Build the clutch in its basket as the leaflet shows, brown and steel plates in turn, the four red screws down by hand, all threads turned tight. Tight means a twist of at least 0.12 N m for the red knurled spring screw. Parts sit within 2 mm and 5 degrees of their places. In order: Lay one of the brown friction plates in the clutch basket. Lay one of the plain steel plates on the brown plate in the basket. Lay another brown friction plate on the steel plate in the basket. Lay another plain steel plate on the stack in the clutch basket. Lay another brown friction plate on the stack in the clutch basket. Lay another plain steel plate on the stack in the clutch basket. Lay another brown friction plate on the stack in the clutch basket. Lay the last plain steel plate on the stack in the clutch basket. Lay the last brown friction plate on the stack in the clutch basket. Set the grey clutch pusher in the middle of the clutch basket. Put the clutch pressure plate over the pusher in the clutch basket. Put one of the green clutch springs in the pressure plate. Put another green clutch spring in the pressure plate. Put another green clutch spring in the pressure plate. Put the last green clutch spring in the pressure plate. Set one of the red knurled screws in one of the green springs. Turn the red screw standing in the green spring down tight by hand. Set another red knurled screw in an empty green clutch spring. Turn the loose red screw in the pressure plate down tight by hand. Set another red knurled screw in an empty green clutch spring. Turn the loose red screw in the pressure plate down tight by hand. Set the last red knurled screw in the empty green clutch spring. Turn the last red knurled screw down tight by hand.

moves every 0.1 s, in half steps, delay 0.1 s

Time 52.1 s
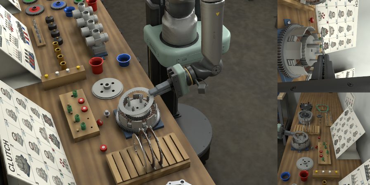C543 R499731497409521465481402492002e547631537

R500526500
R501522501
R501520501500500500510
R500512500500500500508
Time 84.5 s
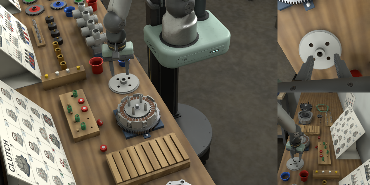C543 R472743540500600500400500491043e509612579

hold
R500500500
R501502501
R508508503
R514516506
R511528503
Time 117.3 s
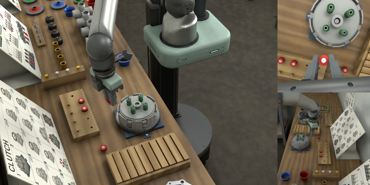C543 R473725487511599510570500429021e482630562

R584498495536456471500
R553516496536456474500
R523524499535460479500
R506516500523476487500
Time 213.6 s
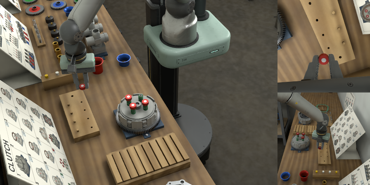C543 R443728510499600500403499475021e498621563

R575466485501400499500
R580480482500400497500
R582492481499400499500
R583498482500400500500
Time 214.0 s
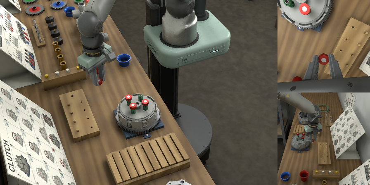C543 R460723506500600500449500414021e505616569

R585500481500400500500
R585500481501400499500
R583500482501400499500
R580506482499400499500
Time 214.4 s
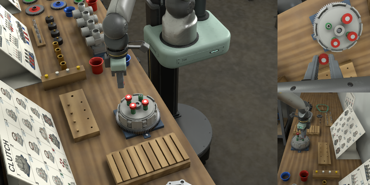C543 R482723502499600501534501406021e510614571

R576512483499400499500
R552522489501400499500
R522530494501406499500
R504522499499442499500
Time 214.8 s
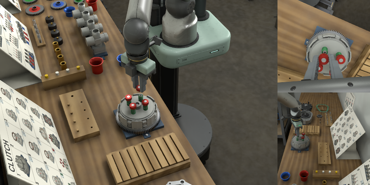C543 R491727499500600501585501447021e509615569

hold
hold
hold
R499506499
R499514499
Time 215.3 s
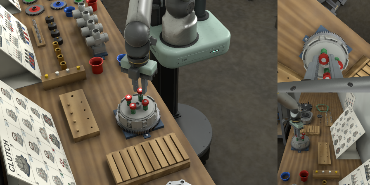C543 R491729500500600500589500453021e508615569

R500516500
R500512500500508500500
R500508500500548500500
R499502501500592500500
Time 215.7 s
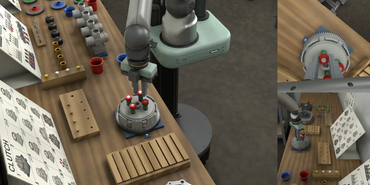C543 R491731499500600500585500447021e508615567

R499502501500612500500
R499502501500616500500
R499502501500616500500
R499502501500616500500
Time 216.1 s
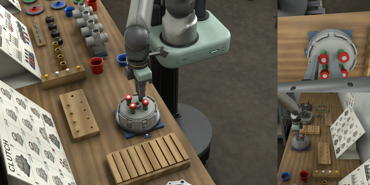C543 R491731500500600500517500401021e512615566

R499502501500616500500
R499502501501616501500
R499502501501616501500
R499502501500616500500
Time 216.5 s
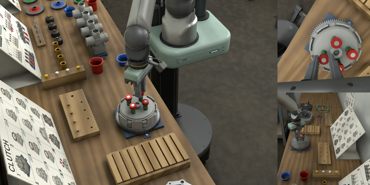C543 R491731500500600500426500432021e516615564

R499502501500618500500
R500502500500616500500
R500502500500616500500e507500493
R500502500500616500500
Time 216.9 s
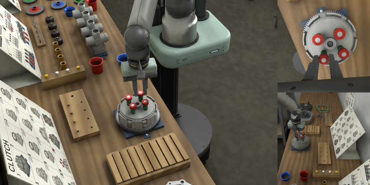C543 R491731500500600500400500504021e519615563

R500502500500616500500
R500502500500616500500
R500502500500614500500
R500502500500614500500
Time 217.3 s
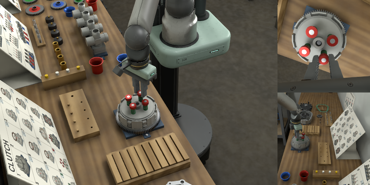C543 R491731500500600500441500580021e523615562

R500502500501616499500
R500502500501616499500
R497502500501614501500
R497502500501614501500
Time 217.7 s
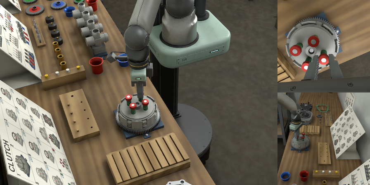C543 R491731500500600500525500597021e527615560

R499502499500616500500
R499500499500616500500
R499500499501614501500
R497502500501614501500
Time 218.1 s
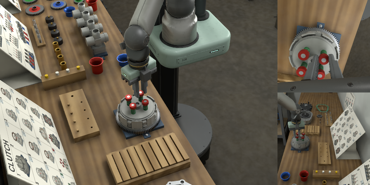C543 R491731499500600500591500541021e532616557

R497500500500616500500
R497500500500612500500e520506490
R499502501501594501500e526510487
R499502501501574501500e547518474
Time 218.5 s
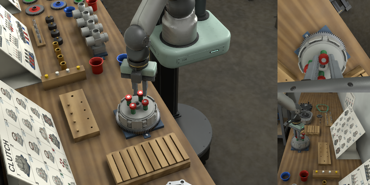C543 R491731499500600500588500452021e537618554

R499504501501566501500e582538451
R499502501500550500500e588546449
R497500500500524500500
hold
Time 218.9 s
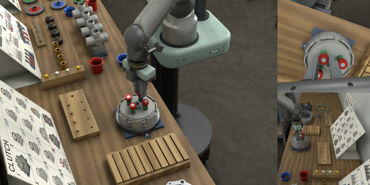C543 R491731499501600500565500424021e551625546

hold
R500500500500500500500
hold
hold
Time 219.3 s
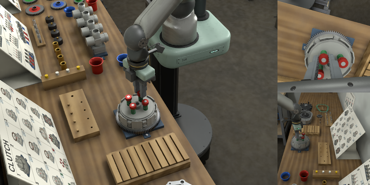C543 R491731500501600500564500423021e552625546

hold
R500500500500500500510
hold
R500500500500496500500
R500500500500458500500e500500500
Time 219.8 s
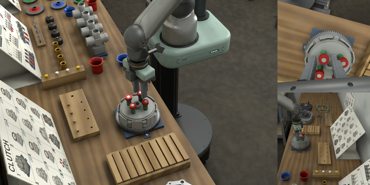C543 R491731500501600500565500424031e552625546

R500500500500412500500
R500500500500390500500
R499500501500386500500
R500500500500386500500
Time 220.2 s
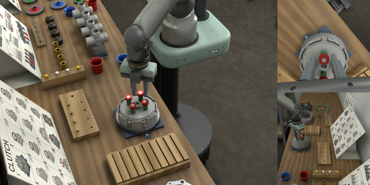C543 R491731500500600501600500491031e545621550

R500500500499386499500
R500498500499386499500
R500500500500384500500
R500500500500384500500
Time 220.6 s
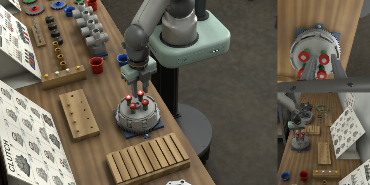C543 R491731500500600500570500572031e537618554

R500500500500386500500
R500500500500386500500
R500500500501386499500
R500500500501386499500
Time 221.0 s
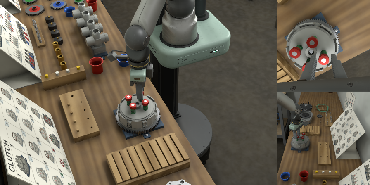C543 R491731500500600501477499597031e531616557

R500500500499386499500
R500500500499386499500
R500500500500386500500
R500500500500386500500
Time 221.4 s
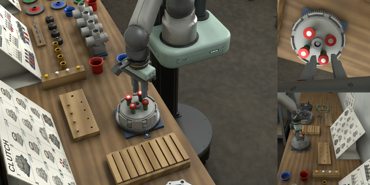C543 R491731499500600500416500554031e526615560

R500500500500386500500
R500500500500386500500
R500500500500384500500
R500500500500384500500
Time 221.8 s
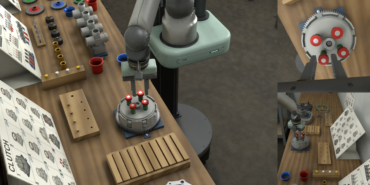C543 R491731500500600500409500458031e522615562

R500500500500386500500
R500500500500386500500
R500500500500386500500
R500500500500386500500
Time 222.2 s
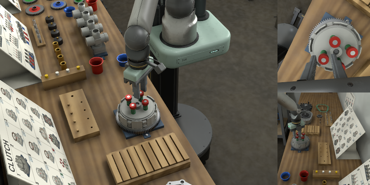C543 R491731500500600500465500406031e519615563

R500500500500386500500
R500500500500386500500
R500500500500384500500
R500500500501384499500
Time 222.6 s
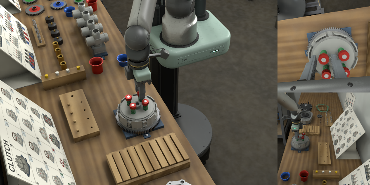C543 R491731499500600500551500414031e515615565

R500500500501388499469
R500500500499426499500
R500500500499472499500
R499500501500496500500
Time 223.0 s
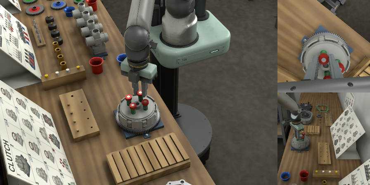C543 R491731499500600500589500454021e513615565

R499500501500504500500
R499500501500540500500
R499500501500588500500
R500500500500612500500
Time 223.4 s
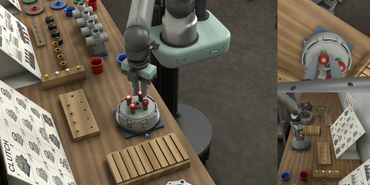C543 R491731499500600500569500428021e514615565

R500500500500616500500
R500500500500614500500
R500500500501614501500
R500500500501616501500
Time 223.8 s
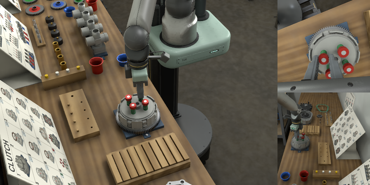C543 R491731500500600500476500403021e518615564

R500500500500616500500
R500500500500614500500
R500500500500614500500
R500500500500614500500
